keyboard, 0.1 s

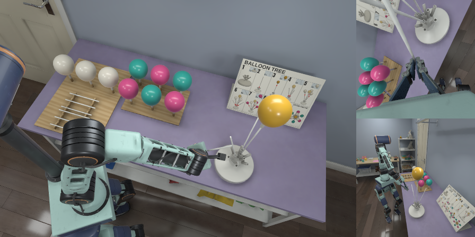R 156 986 394, 25 85 46, 31 38 -87, 5. Base. Camera 1225, 4 87 49, 100 -5 0

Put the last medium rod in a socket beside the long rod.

> d23 r4 s7 i1 q1 l3 x5
